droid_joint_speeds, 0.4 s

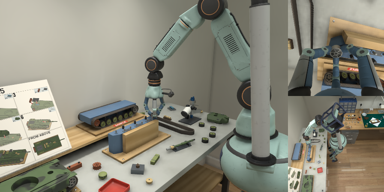R joints -6 17 116 -1 39 -57, 409 41 114, 0 0 -100, 45 89 0, 24, tips 0 -20 145, 18 11 144, -17 9 144. Torso joints 277. Base. Camera -151 973 530, 53 -80 -28, -83 -55 0

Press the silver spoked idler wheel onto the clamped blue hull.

[0.00, -0.07, -0.01, 0.00, 0.07, 0.00, 0.93, 0.000, -0.018, 0.018, 0.019, 0.012, 0.025, -0.019, 0.009, 0.029, 0.002, 0.000, 0.000, 0.000]
